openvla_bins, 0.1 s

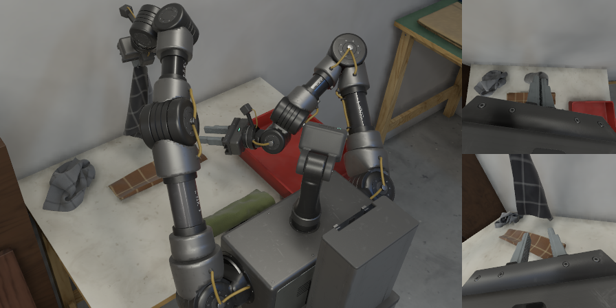R -72 -55 1624, -93 -6 36, 31 -65 70, 35. L -246 -243 1486, -29 23 93, 90 -28 35, 2. Base. Camera 1212, 3 -72 -69

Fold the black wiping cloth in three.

128 128 128 128 128 128 82 128 129 127 132 127 118 12 128 128 128
